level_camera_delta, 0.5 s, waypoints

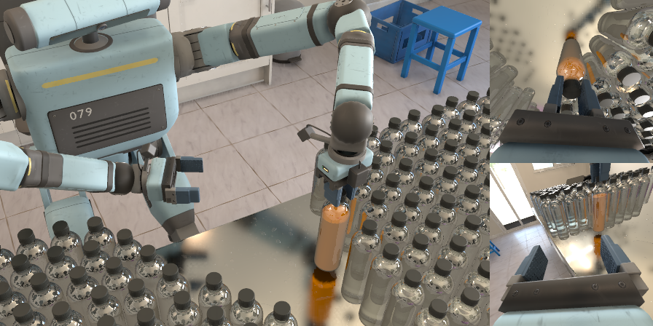R -106 790 879, 100 0 -1, -1 0 -100, 90. L 192 715 756, 0 100 0, 84 0 54, 27. Camera 951, 0 64 76, 100 -1 0

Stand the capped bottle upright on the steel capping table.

R500500500 L511517494500500500473
